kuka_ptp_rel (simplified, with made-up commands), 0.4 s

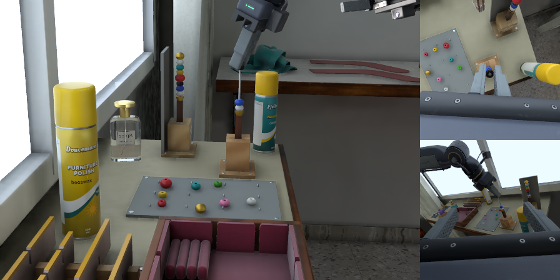R joints 76 -3 -6 140 64 93 39, 278 -301 310, 84 54 -7, 50 -82 -28, 110. L joints -20 57 35 76 118 -59 46, 533 -141 209, 35 -17 -92, -44 -90 0, 13. Torso joints 498. Camera 561 888 374, 2 -96 -29, -100 -3 2

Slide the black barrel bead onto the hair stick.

L: PTP_REL {A1 0.54, A2 2.47, A3 -2.10, A4 2.41, A5 -2.86, A6 4.31, A7 3.02}
L: GRIP(0.0)
